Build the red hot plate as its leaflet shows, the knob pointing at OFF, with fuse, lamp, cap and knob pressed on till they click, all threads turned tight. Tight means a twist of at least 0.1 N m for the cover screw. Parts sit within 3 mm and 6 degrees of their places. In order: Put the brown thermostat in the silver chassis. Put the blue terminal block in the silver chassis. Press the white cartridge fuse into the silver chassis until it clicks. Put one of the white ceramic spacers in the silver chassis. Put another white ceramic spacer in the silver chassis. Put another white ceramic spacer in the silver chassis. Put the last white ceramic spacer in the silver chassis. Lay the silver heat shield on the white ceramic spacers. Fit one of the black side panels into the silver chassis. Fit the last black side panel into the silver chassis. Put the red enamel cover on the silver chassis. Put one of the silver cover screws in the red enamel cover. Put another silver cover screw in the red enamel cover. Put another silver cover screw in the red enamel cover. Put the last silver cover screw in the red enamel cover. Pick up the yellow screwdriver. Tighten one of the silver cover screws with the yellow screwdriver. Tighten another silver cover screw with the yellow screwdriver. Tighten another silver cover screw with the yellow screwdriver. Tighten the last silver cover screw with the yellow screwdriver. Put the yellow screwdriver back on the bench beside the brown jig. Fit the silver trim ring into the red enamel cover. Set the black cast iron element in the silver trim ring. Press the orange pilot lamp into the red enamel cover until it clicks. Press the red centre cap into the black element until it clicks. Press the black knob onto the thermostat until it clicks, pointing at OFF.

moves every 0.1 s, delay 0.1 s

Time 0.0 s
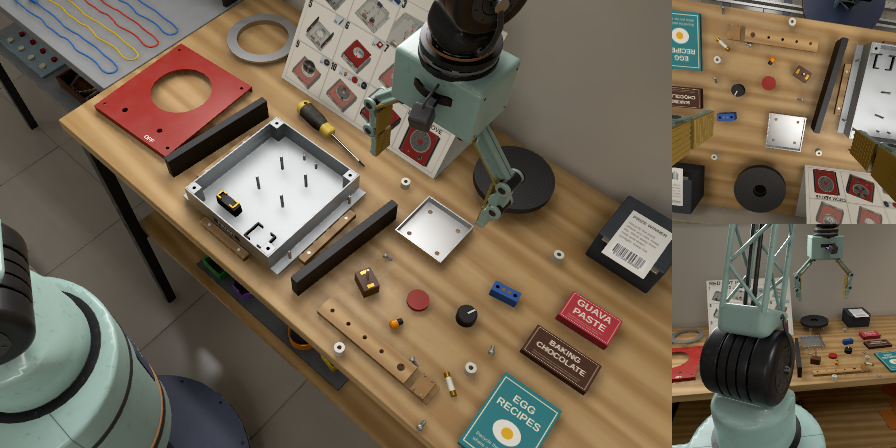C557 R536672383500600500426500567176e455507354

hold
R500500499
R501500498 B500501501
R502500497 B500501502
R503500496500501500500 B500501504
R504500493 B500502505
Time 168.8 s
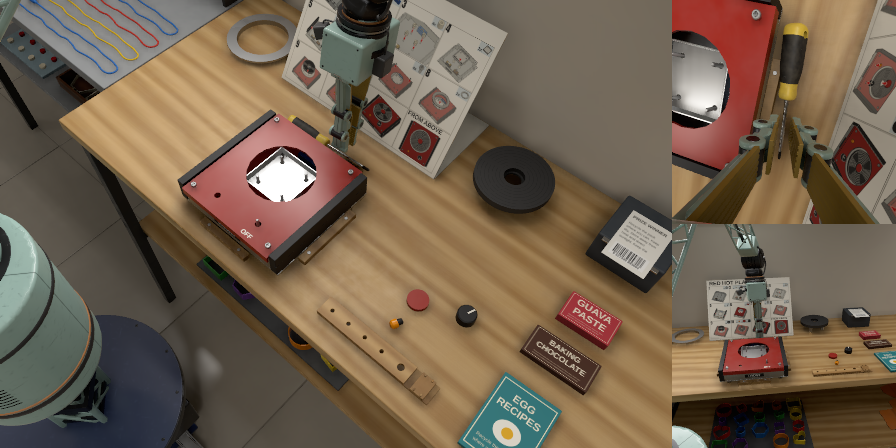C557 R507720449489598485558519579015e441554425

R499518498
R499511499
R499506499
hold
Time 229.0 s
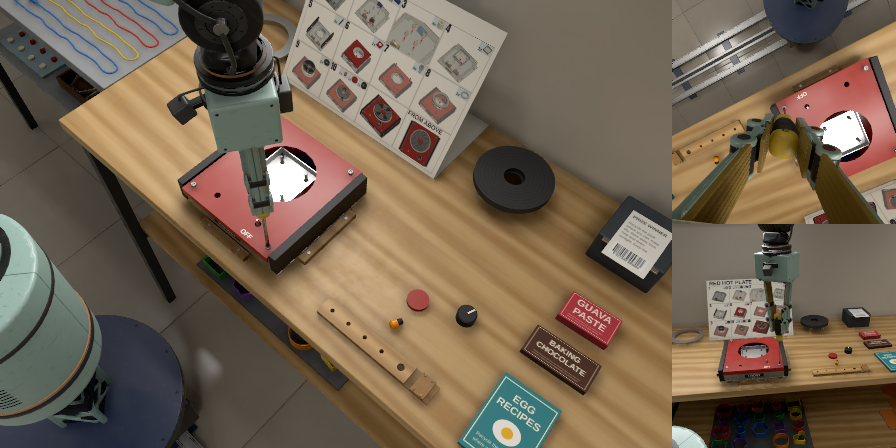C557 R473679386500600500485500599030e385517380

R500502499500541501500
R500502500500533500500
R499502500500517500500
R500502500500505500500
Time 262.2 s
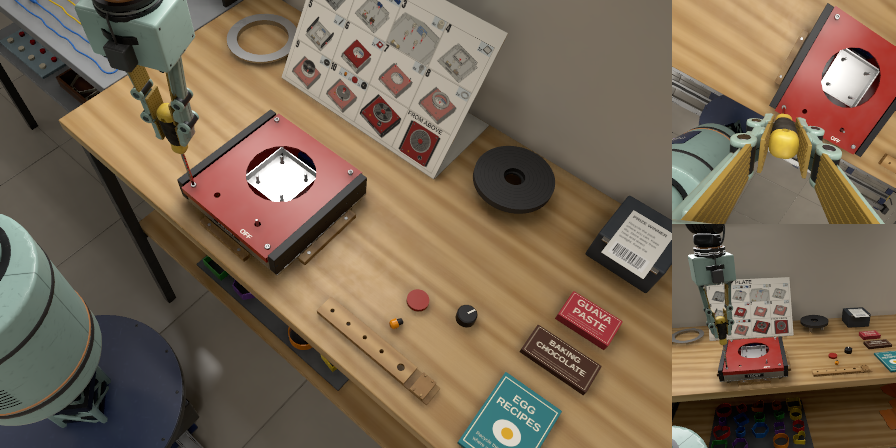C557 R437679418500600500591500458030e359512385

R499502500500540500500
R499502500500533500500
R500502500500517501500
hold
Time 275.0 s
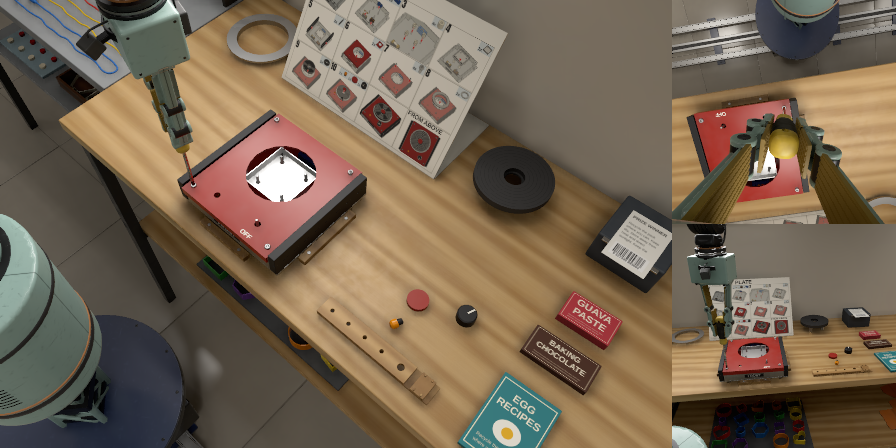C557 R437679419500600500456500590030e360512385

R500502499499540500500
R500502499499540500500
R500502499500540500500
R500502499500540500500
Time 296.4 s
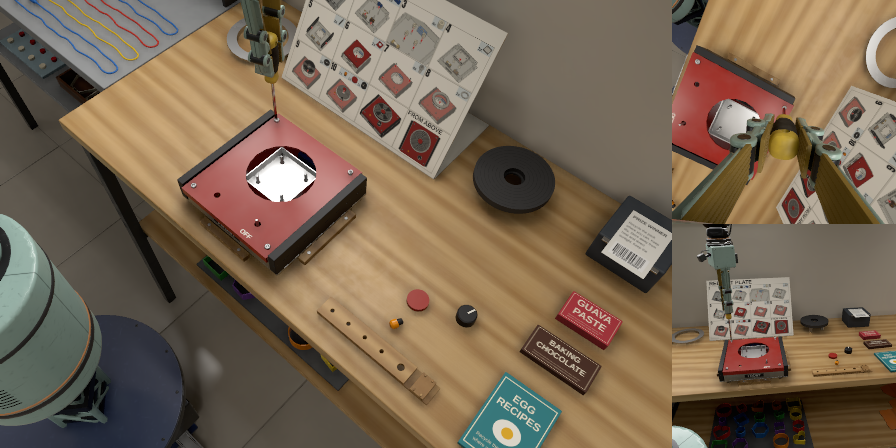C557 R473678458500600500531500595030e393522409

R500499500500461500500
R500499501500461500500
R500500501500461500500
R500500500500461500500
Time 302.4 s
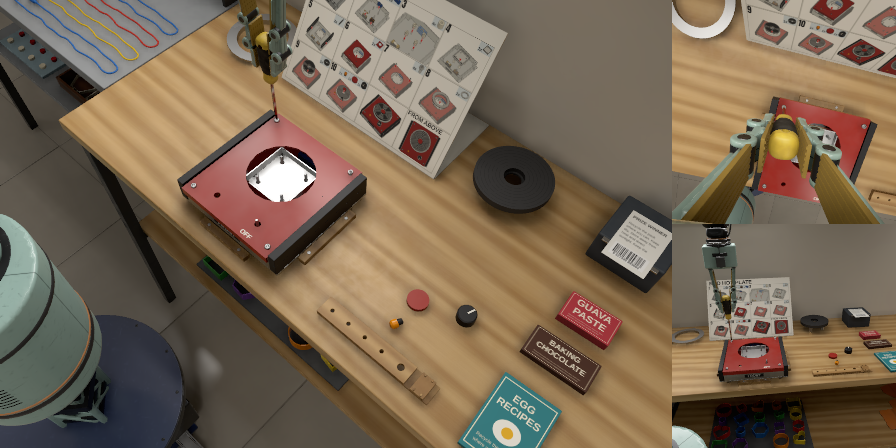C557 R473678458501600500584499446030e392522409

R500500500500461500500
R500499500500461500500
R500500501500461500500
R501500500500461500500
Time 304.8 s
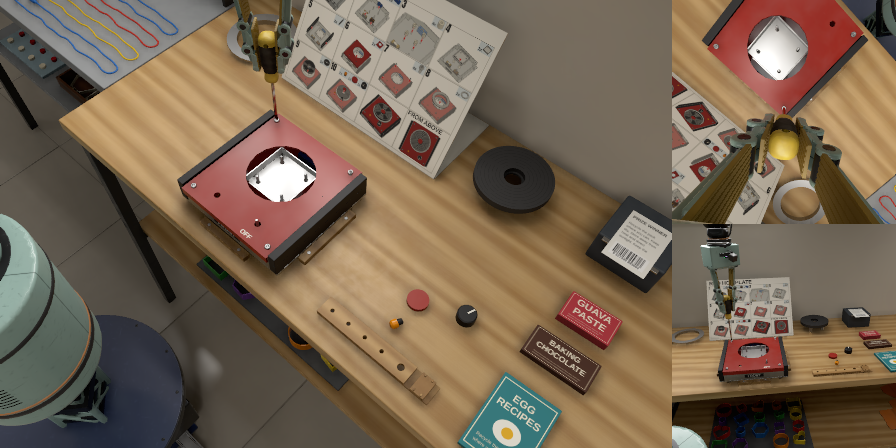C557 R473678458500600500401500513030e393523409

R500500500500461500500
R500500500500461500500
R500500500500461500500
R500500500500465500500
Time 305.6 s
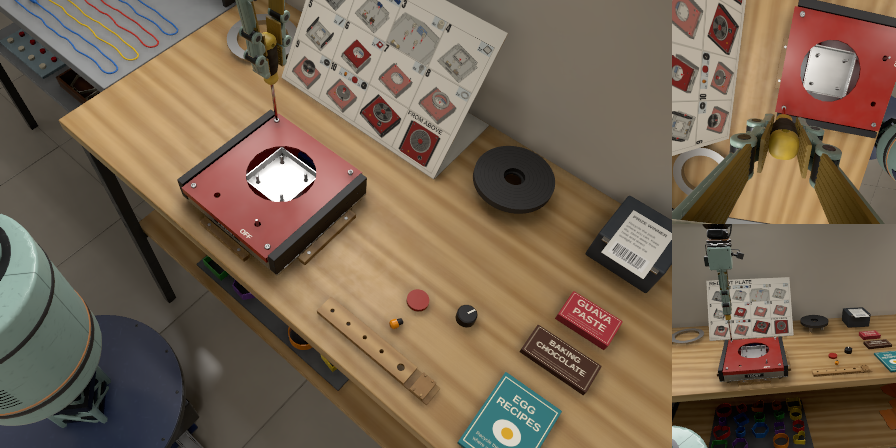C557 R473679458500600500436500423030e393523409

R500502500500539500500
R500502500500540500500
R500502500500540500500
R500502500500540500500
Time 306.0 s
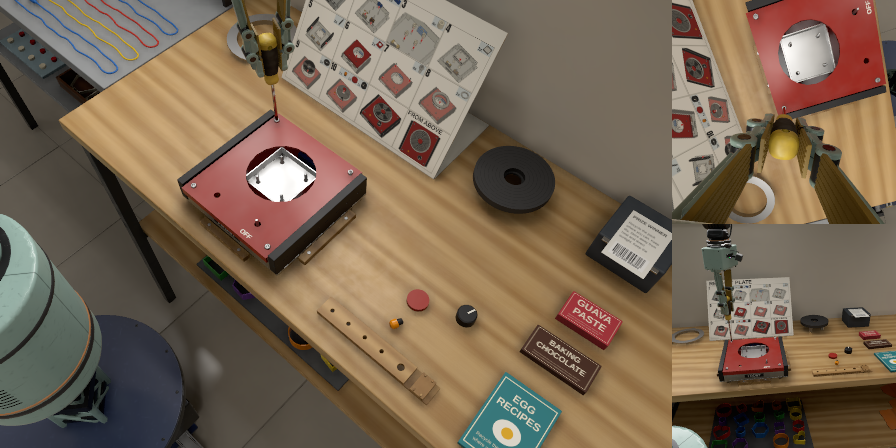C557 R473680458500600500408500462030e393523409

R500502500500541500500
R500502500500540500500
R500502500500540500500
R500502499500540500500
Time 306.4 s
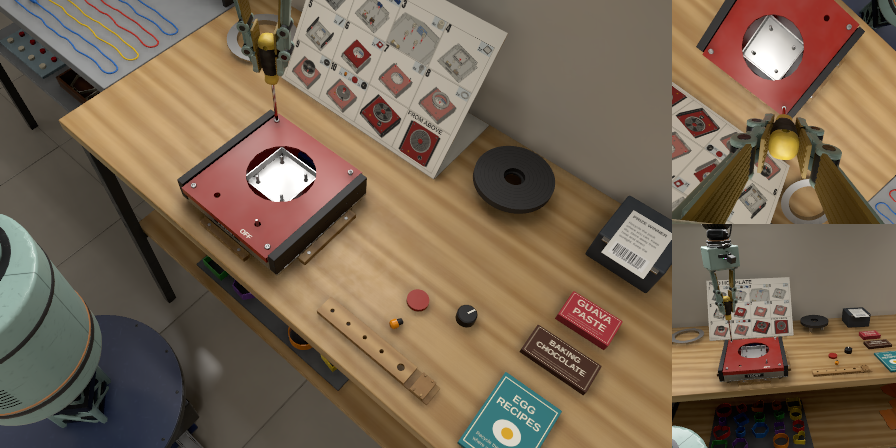C557 R473680458500600500404500528030e393523409

R500502499500540501500
R500502499500541501500
R500502500499540500500
R499502500499540500500
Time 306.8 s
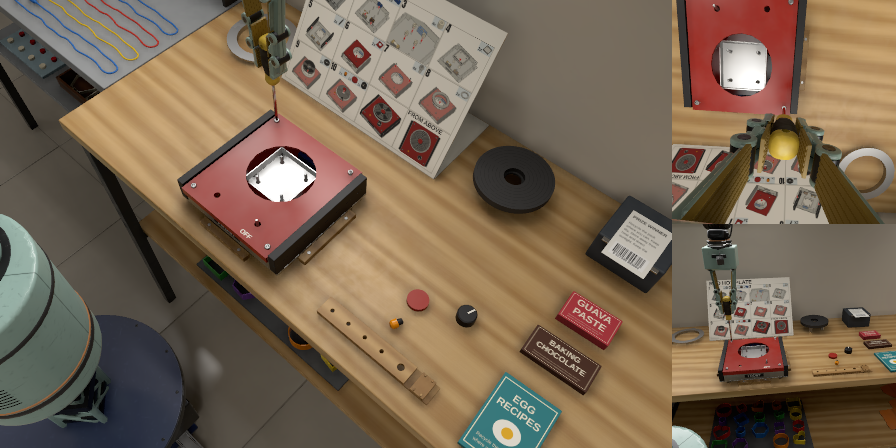C557 R473680458500600501432500573030e394523409

R500502499500540500500
R500502499500540501500
R500502499500540501500
R499502500500541500500
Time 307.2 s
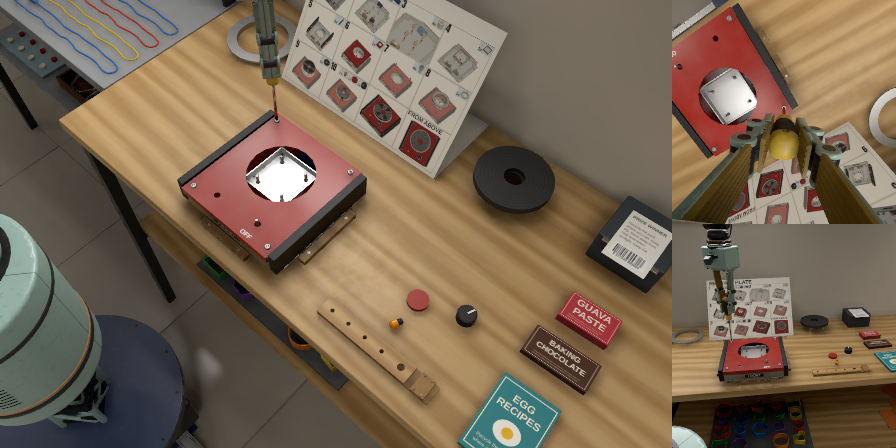C557 R473680458500600500493500600030e394523409

R499502499500541500500
R500502500500540501500
R500502500500540501500
R499502500500540500500
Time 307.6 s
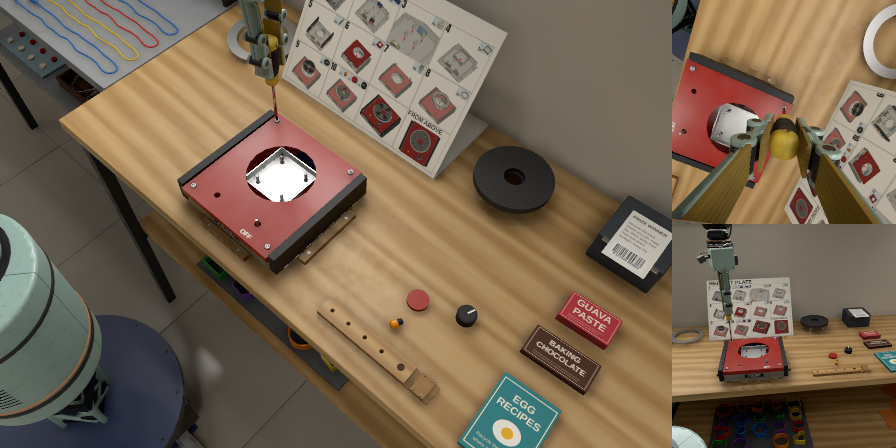C557 R473680458500600500552500585030e393523409

R499502499500540500500
R500502500500540501500
R500502500500540501500
R499502500500540500500
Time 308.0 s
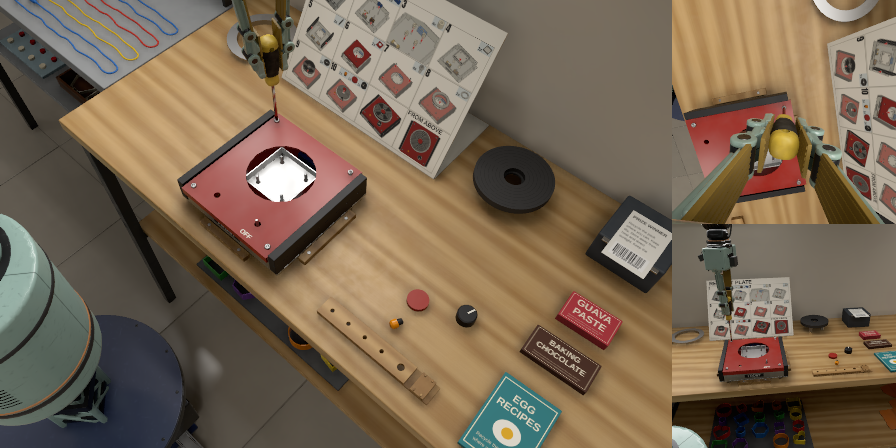C557 R473680458500600500591500540030e394523409

R499502500500540500500
R500502499501540500500
R500502500501540500500
R500502500500540500500
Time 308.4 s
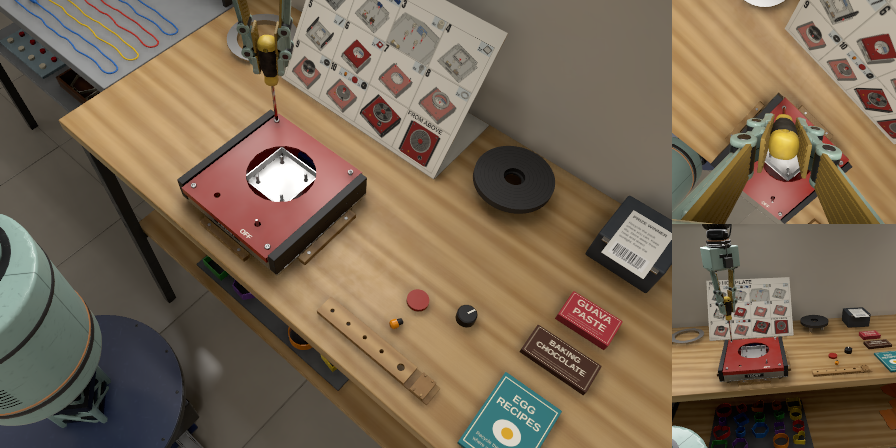C557 R473680458500600500598500481030e393523409

R500502501500540500500
R499502500500535500500
R499502500501520500500
R500502500500506500500
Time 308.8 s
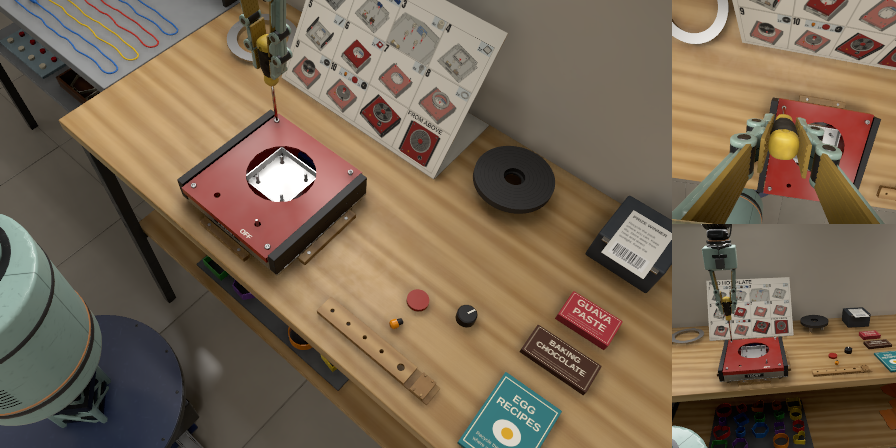C557 R473680458500600500572500431030e393523409

hold
hold
R500498500
R500496500500498500500
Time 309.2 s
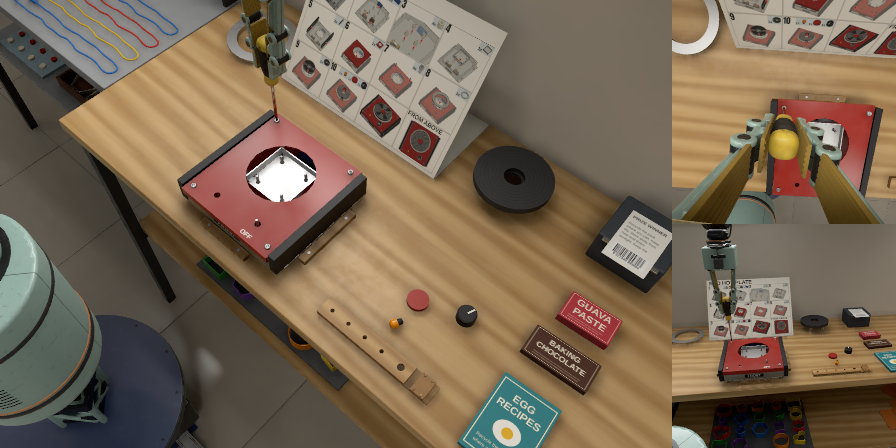C557 R473680458500600500568500427030e393523409

R500496500500484500500
R500498500500468500500
R500499500500462500500
R500499500500461500500
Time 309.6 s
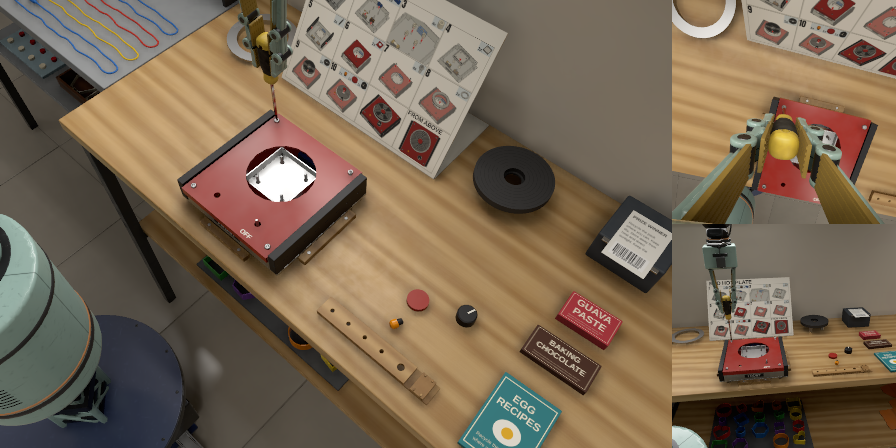C557 R473679458500600500580500440030e393523409

R501500500500461500500
R501500500500461500500
R500500500500461500500
R500499500500461500500
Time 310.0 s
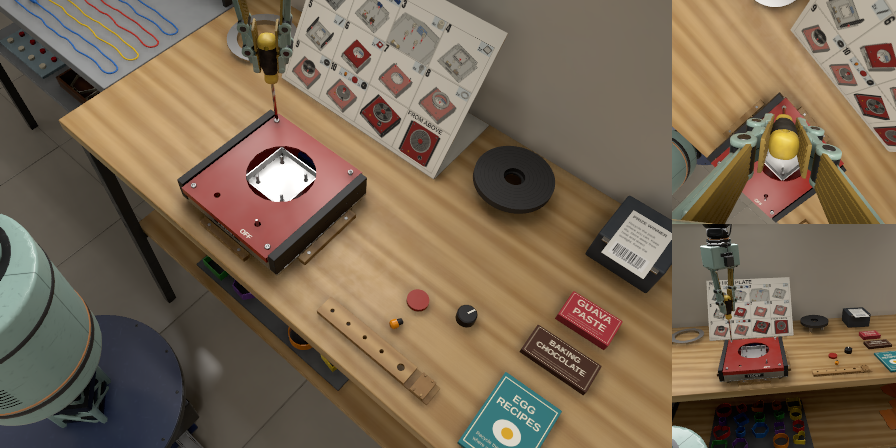C557 R473679458500600500600500504030e393523409

R500500500500461500500
R500500500500460500500
R500500500500461500500
R500500500500461500500
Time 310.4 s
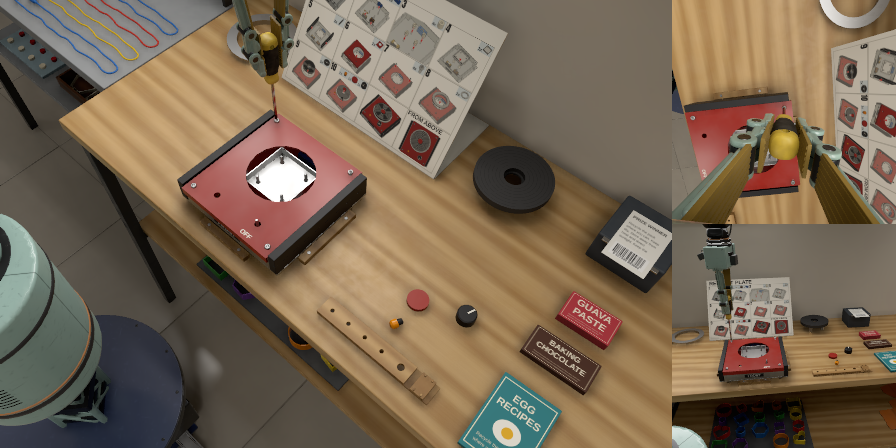C557 R473679458500600500584500554030e393522409

R500500500500461500500
R500500500500461500500
R500499500500461500500
R501499500500461500500
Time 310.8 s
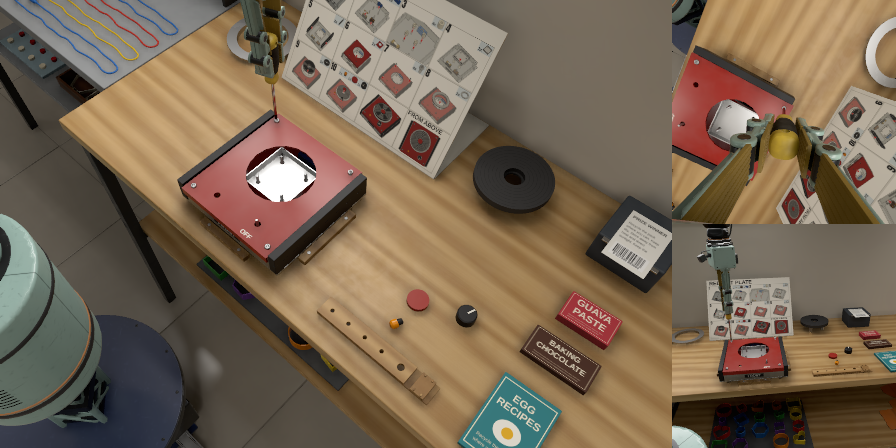C557 R473679458500600500538500592030e393522409

R500500500499460500500
R500500501499460500500
R500500501500461500500
R500500500500462500500
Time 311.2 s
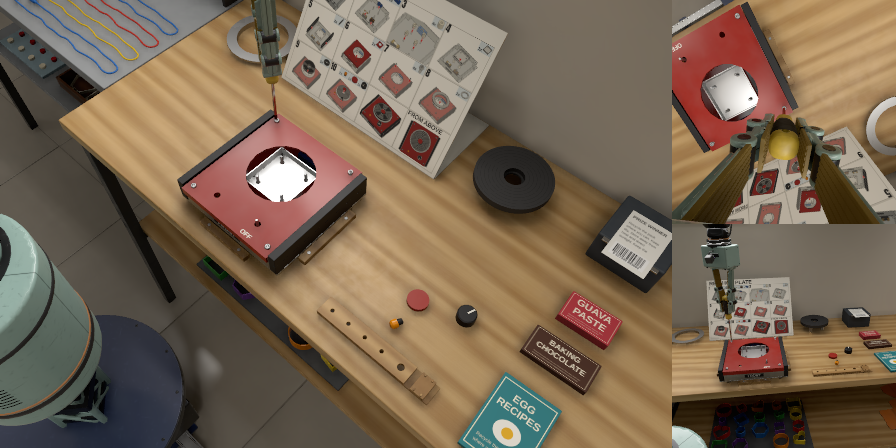C557 R473678458500600500471500596030e393523409

R500500500500461500500
R500500500500460500500
R500500500500461500500
R500500500500461500500
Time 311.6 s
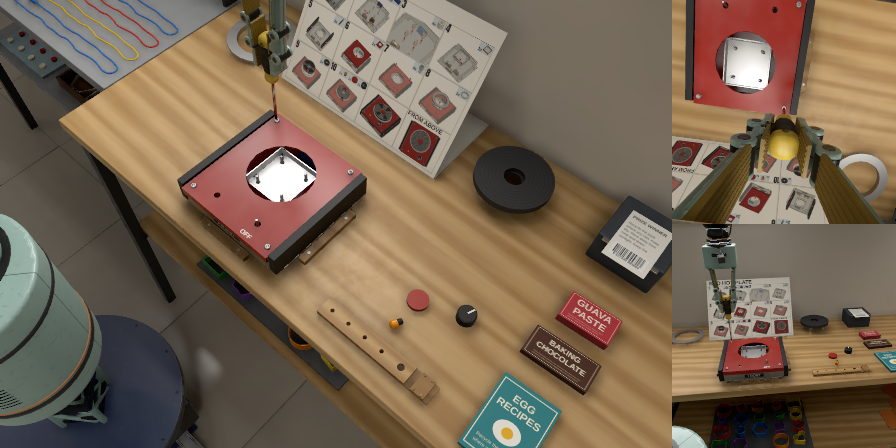C557 R473679458500600500421500562030e393523409

R500499500500461500500
R500499500500461500500
R499500500500461500500
R499500500500461500500
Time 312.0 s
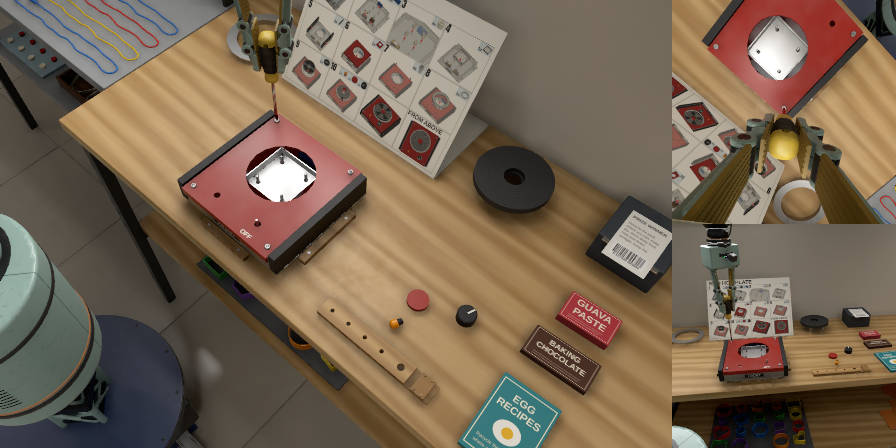C557 R473678458500600500400500506030e393523409

R500500500500461500500
R500499500500461500500
R500500500500460500500
R500500500500464500500
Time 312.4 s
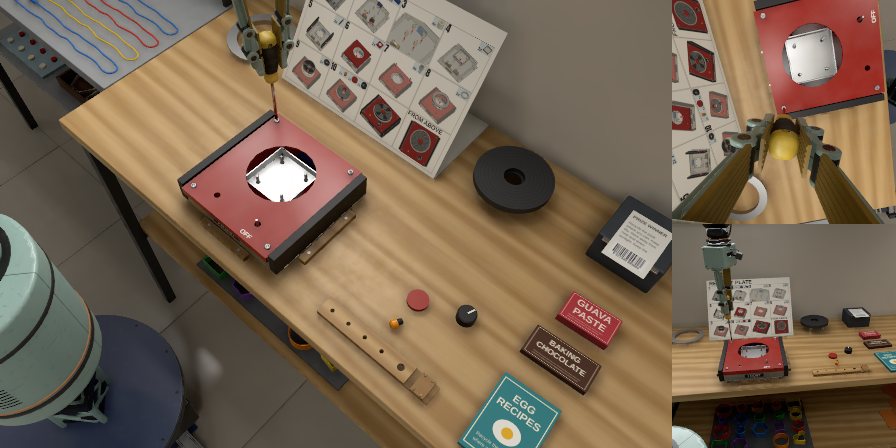C557 R473679458500600500411500455030e393523409

R500504500500480500500
R500506500500498500500
R500504500500518500500
R500502500500533500500
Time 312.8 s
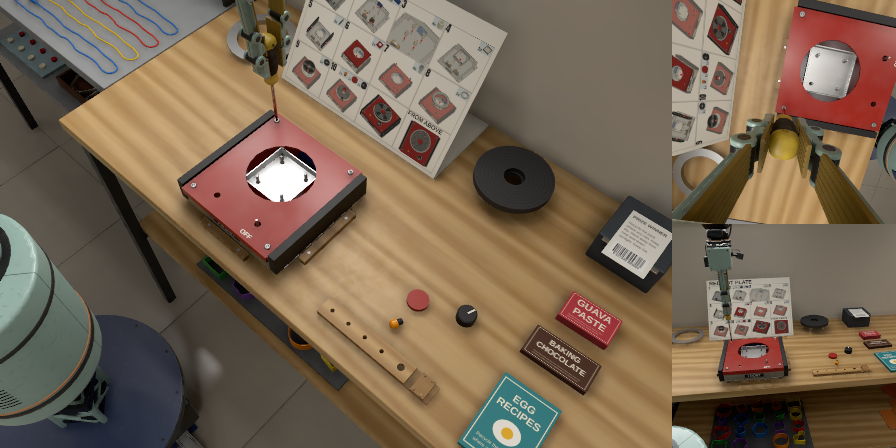C557 R473680458500600500435500424030e394523409

R500502500500539500500
R500502500500540500500
R500502499500540500500
R500502499500540500500
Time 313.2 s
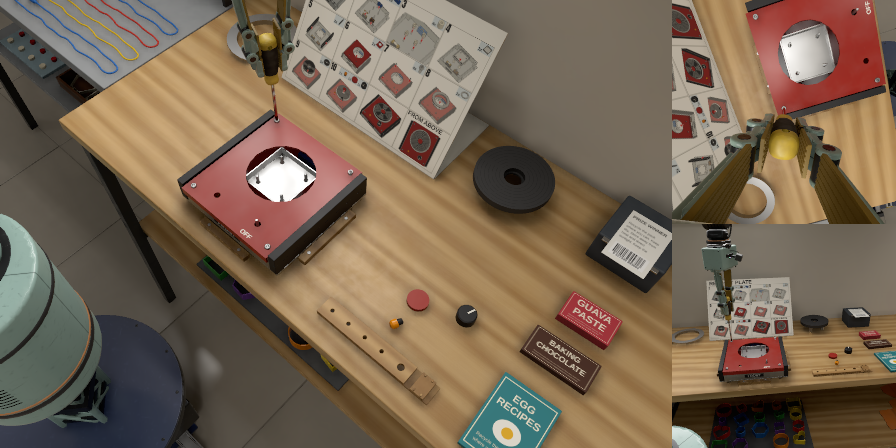C557 R473680458500600500405500469030e394523409

R500502500500540500500
R500502500500540500500
R500502500500540500500
R500502500500540500500
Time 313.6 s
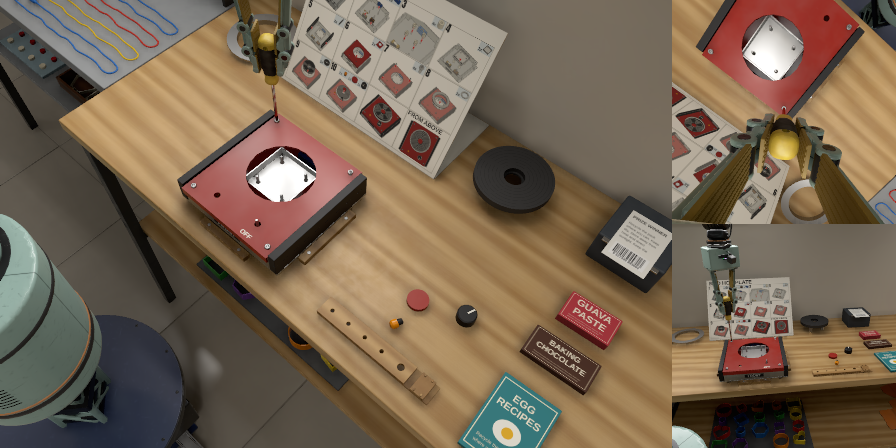C557 R473680458500600500402500521030e394523409

R500502500500540500500
R500502500500540500500
R500502499500540500500
R500502499500540500500
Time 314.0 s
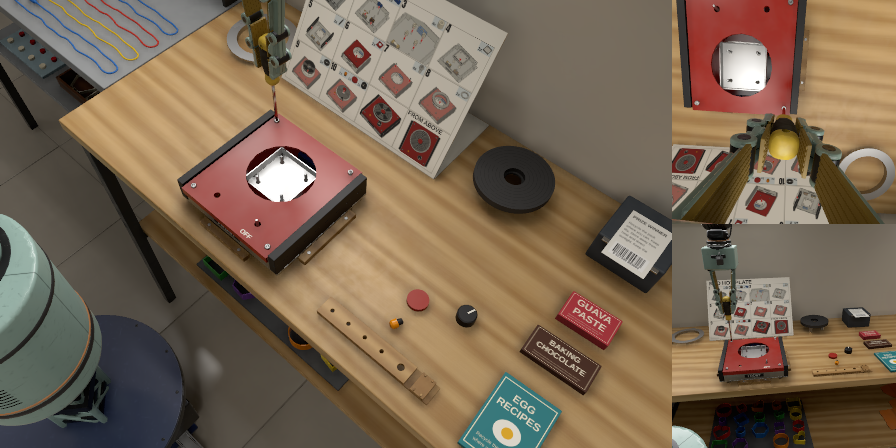C557 R473680458500600500438500578030e394523409

R500502499500540500500
R500502500500540500500
R500502500500540500500
R500502500500540500500
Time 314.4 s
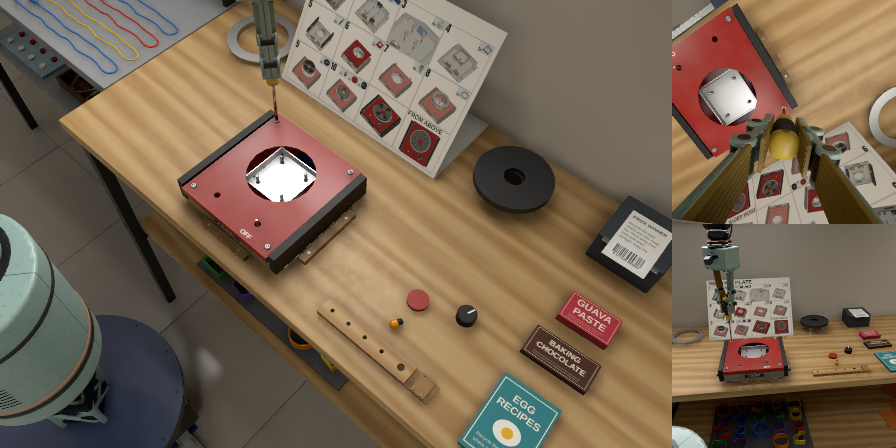C557 R473680458500600500494500600030e394523409

R500502499500540500500
R500502499500540500500
R499502499500540500500
R499502500500540500500
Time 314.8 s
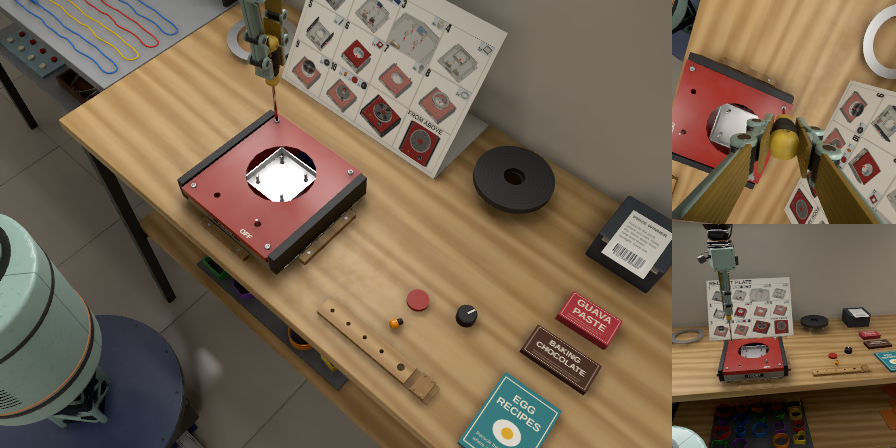C557 R473680458500600501552499585030e394523409

R499502500499540500500
R500502500500540501500
R500502499500540501500
R499502499500540500500
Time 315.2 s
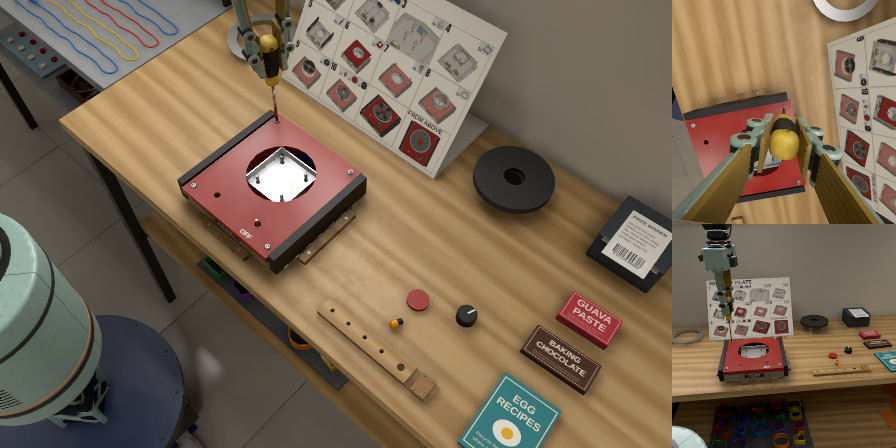C557 R473680458500600500591500540030e393523409

R499502500500540500500
R499502500500540500500
R500502500500540501500
R499502500500540500500
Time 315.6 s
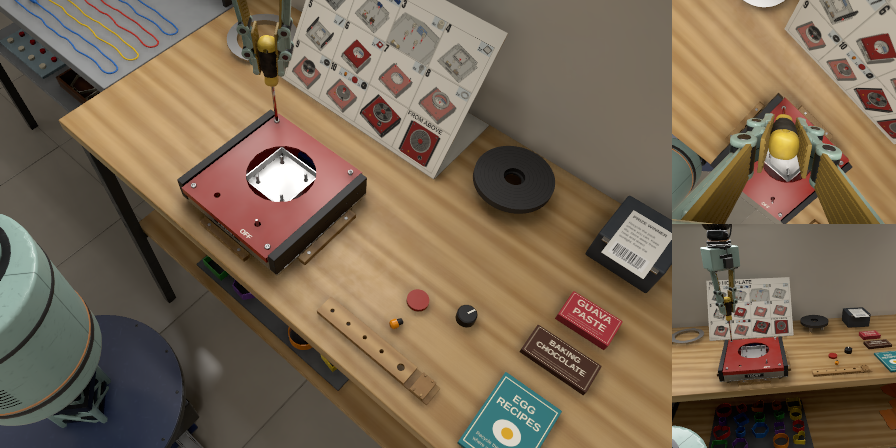C557 R473680458500600500598500481030e393523409

R499502500500540500500
R499502500500535500500
R500502500500520501500
hold
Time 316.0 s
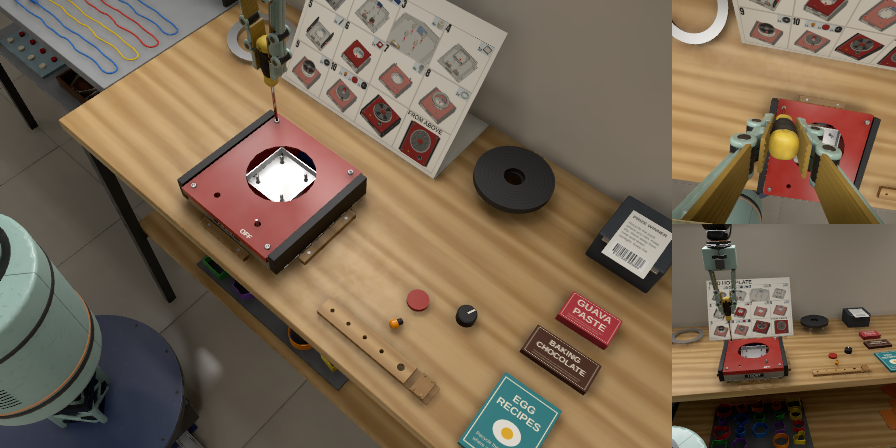C557 R473680458500600500572500431030e393523409

R499502500500501500500
hold
R500502500
R500501499
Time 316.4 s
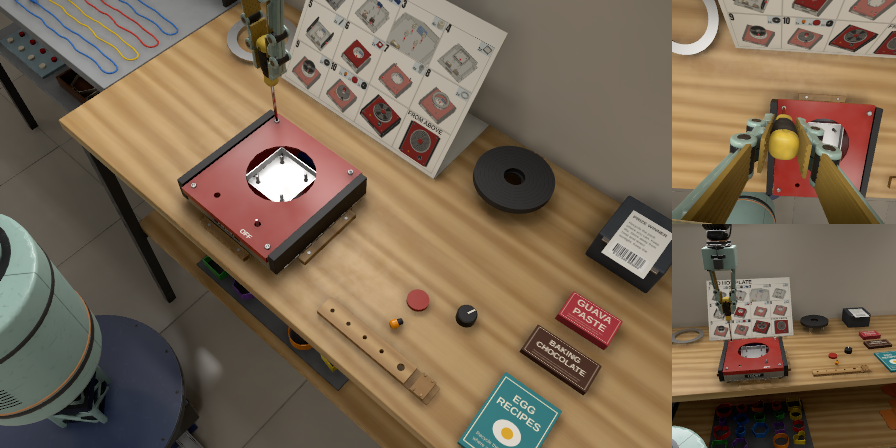C557 R473680458500600500568499427030e393523409

R500498499
R500495500500495500500
R500496500500480500500
R500499500500466500500
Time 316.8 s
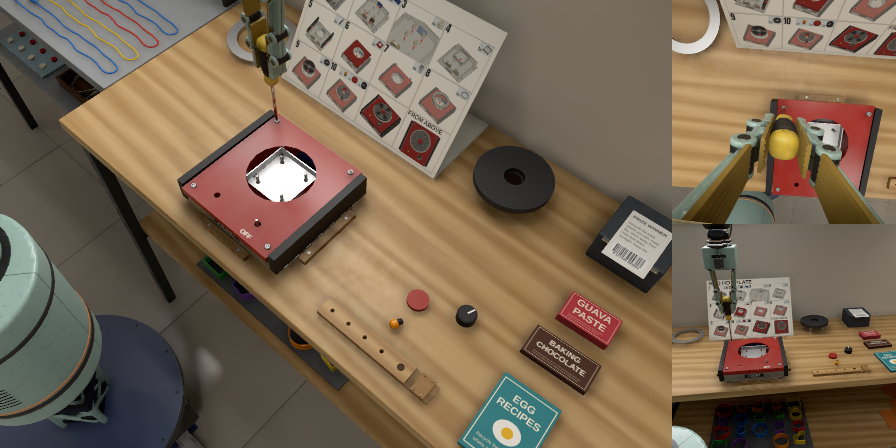C557 R473679458500600500569500427030e393523409

R500500500500461500500
R500499500500461500500
R500499500500461500500
R500500500500462500500
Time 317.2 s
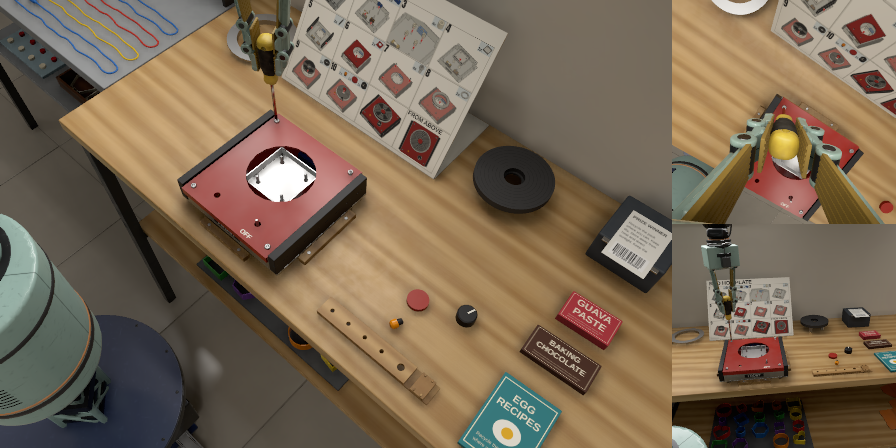C557 R473679458500600500597500477030e393522409

R501500500500461500500
R501500500500461500500
R500500500500461500500
R500500500500461500500
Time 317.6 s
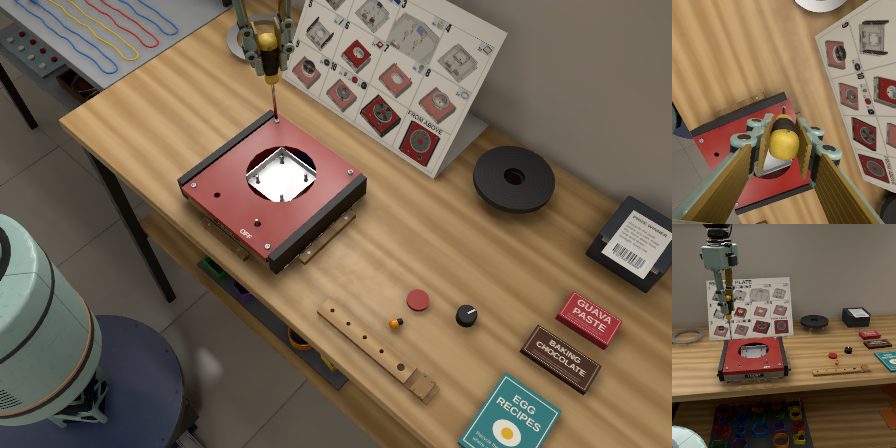C557 R473679458500600500593500537030e393523409

R500499500500461500500
R500499501500461500500
R500500501500461500500
R500500500500460500500
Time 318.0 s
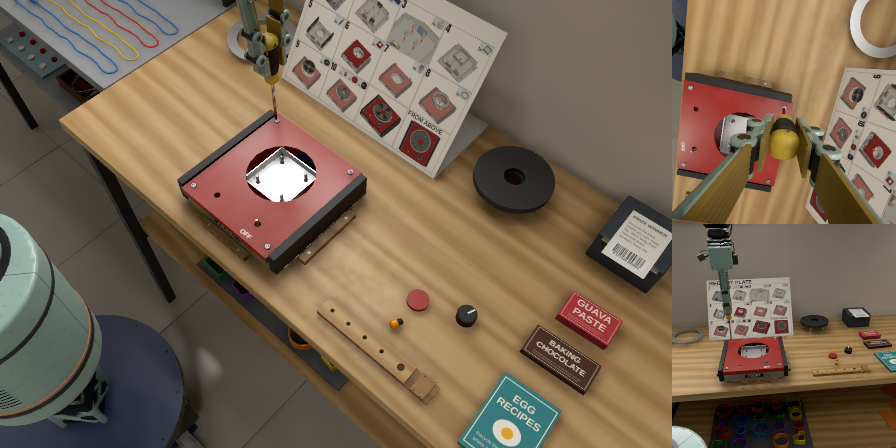C557 R473679458500600500556500583030e393523409

R500500500500461500500
R500500500500461500500
R500500500500461500500
R500500500500461500500
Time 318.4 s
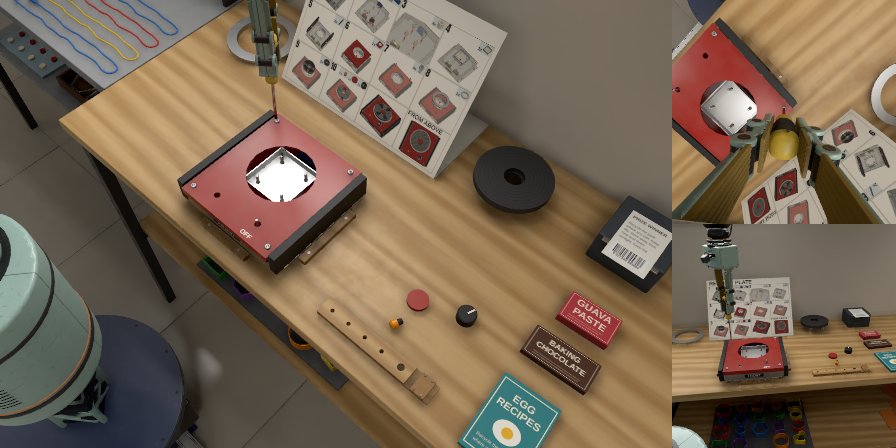C557 R473679458500600500498500600030e393523409

R500499500500461500500
R500500500500461500500
R500500500500460500500
R500500501500461500500
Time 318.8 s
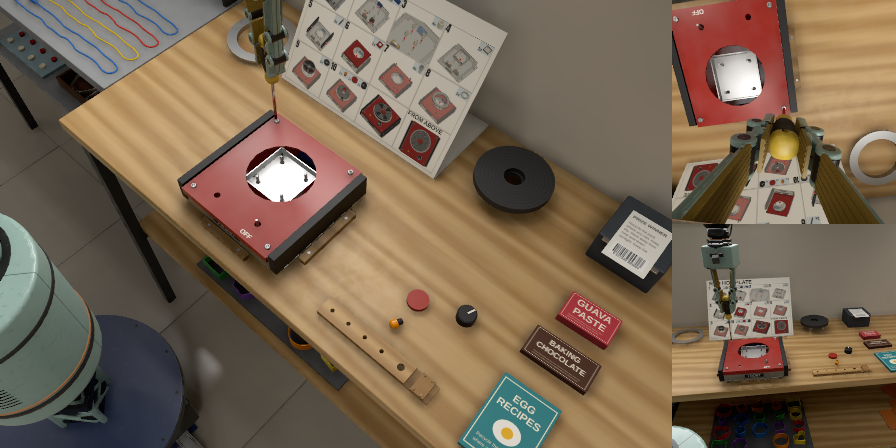C557 R473679458500600500441500581030e393523409

R500500501500461500500
R500500500500460499500
R500500500500461500500
R499499500500461500500
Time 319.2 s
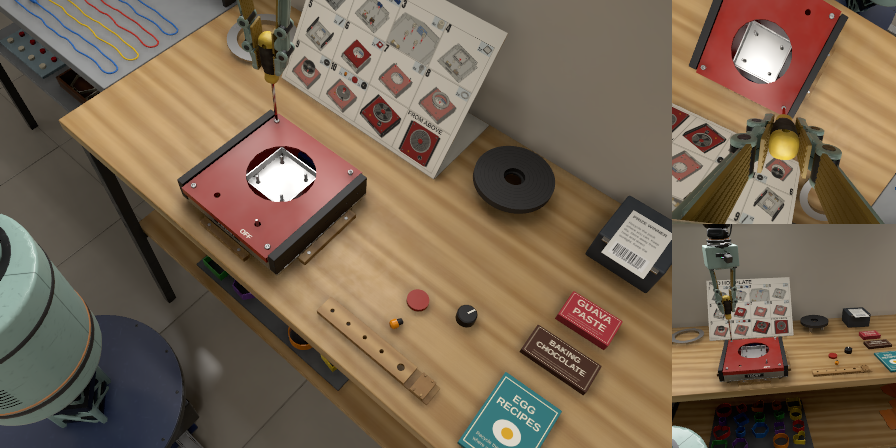C557 R473679458500600500405500532030e393523409

R500500500500461500500
R500499499500461500500
R500500500500461500500
R500500500500461500500
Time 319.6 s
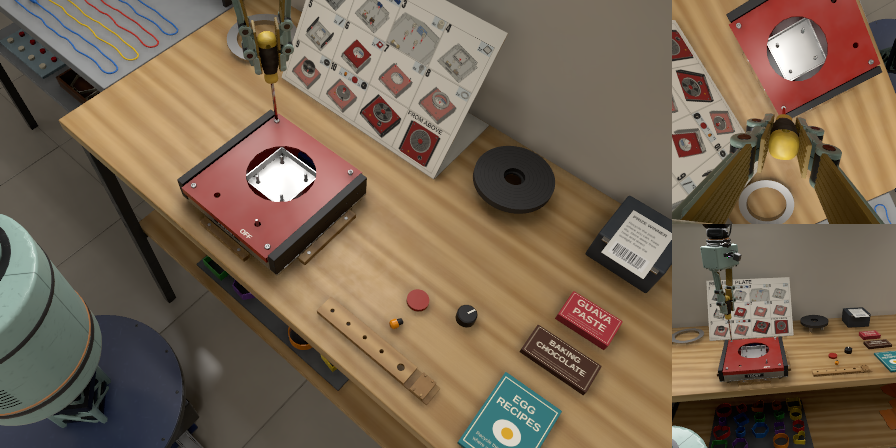C557 R473679458500600500402500481030e393523409

R500500500500461500500
R500501500500467500500
R500504500500483500500
R500505500500501500500
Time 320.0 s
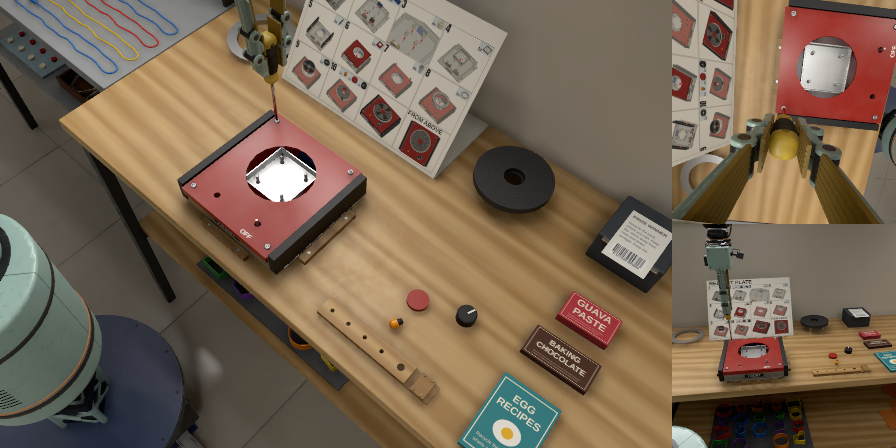C557 R473679458500600500433500425030e393523409

R500503500500521500500
R500502500500535500500
R500502500500540500500
R500502500500540500500
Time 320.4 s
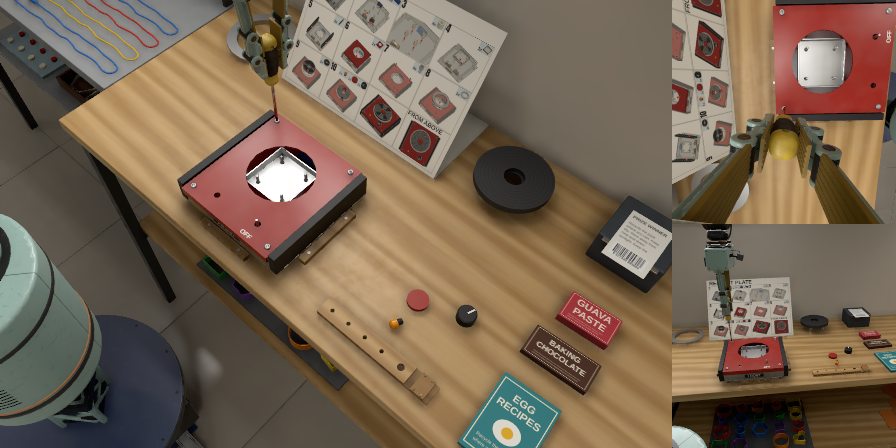C557 R473680458500600500421500438030e394523409

R500502500500540500500
R500502500500539500500
R500502500500540500500
R500502500500540500500
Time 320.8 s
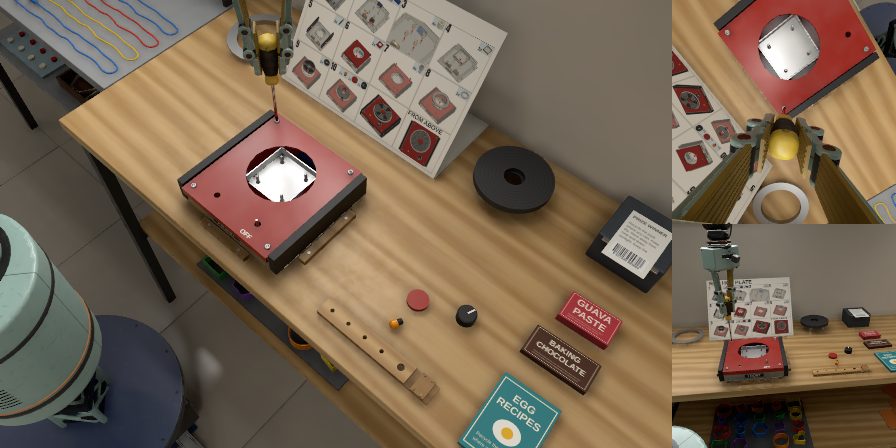C557 R473680458500600500400500502030e394523409

R500502500500540500500
R500502499500540500500
R500502499500540500500
R500502499500540500500
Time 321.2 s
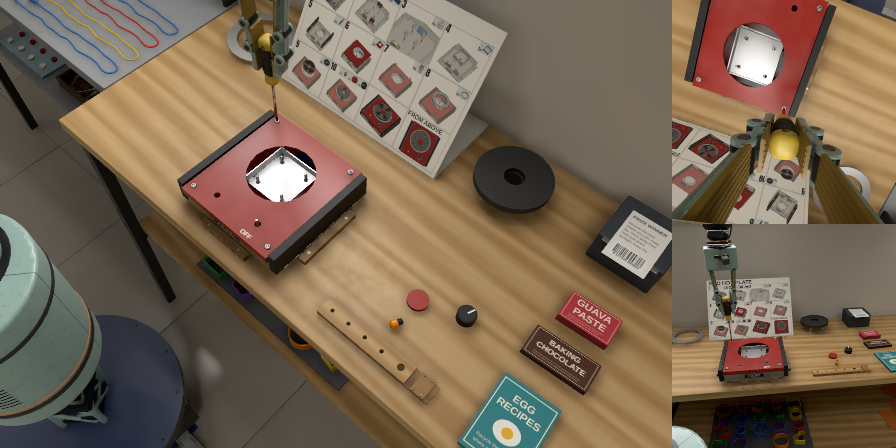C557 R473680458500600500419500559030e394523409

R500502500500540500500
R500502500500540500500
R500502500500540500500
R500502500500540500500
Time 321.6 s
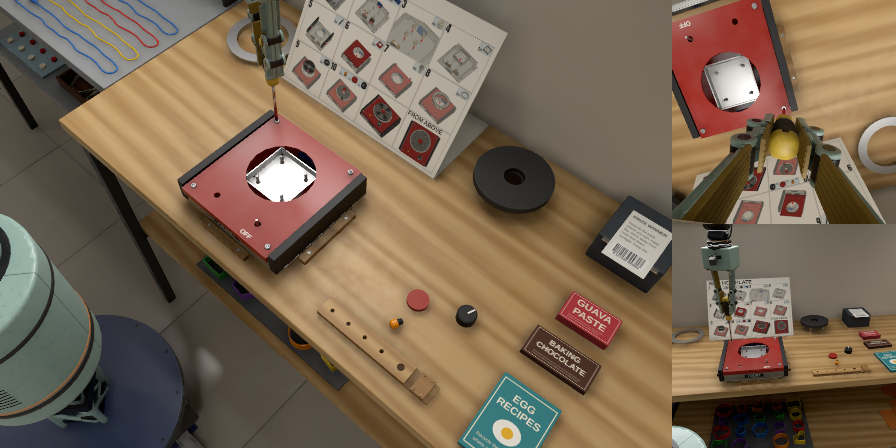C557 R473680458500600500467500594030e394523409

R500502499500540500500
R500502499500539500500
R500502499500540500500
R499502500499540500500
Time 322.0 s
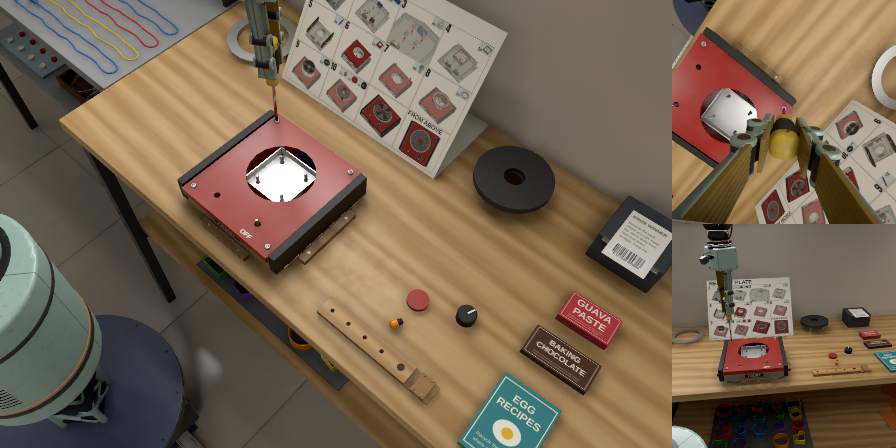C557 R473680458500600501527499596030e394523409

R500502500499540500500
R500502500500540500500
R499502499500540500500
R500502499500539500500
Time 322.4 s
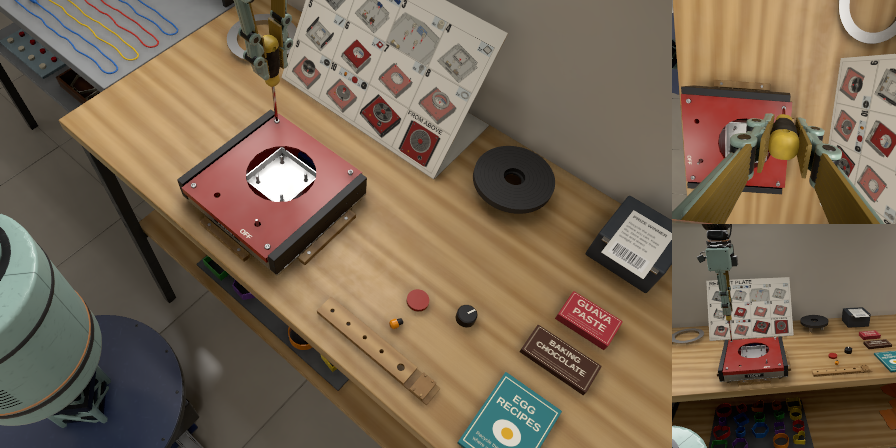C557 R473680458500600500577500563030e394523409

R499502500500539500500
R499502500500540500500
R499502500500540500500
R500502500500540500500
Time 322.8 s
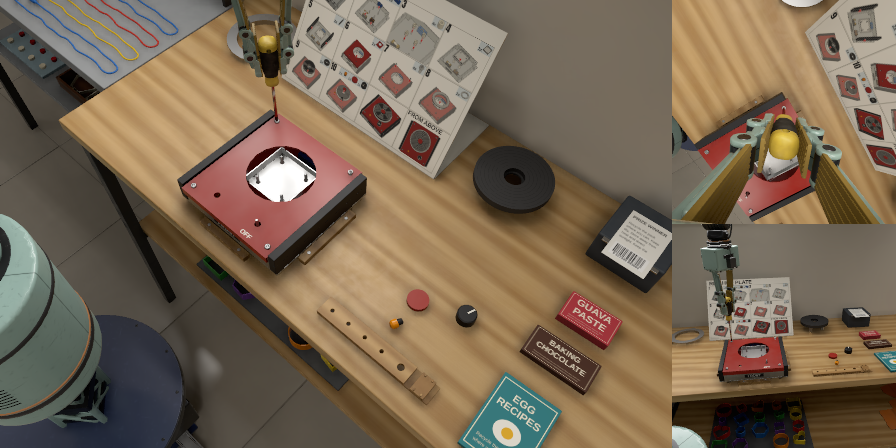C557 R473680458500600500599500516030e393523409

R500502499500540501500
R500502500500540501500
R499502500500540500500
R499502500500532500500
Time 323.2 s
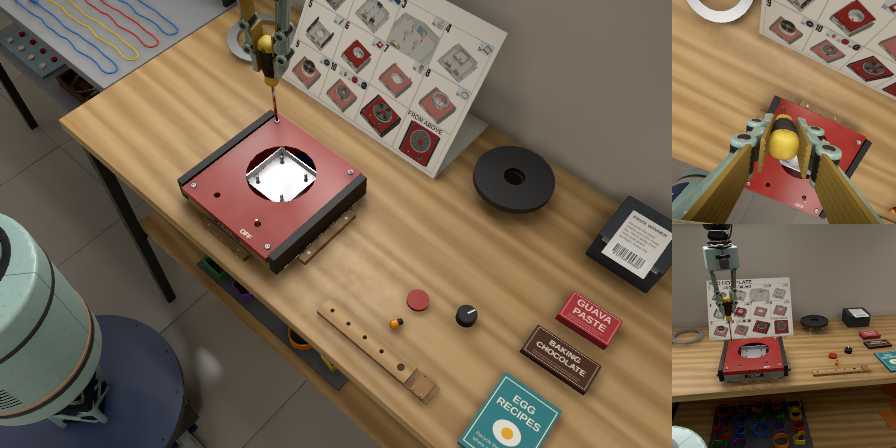C557 R473680458500600500586500450030e394523409

R499502500500516500500
hold
hold
hold
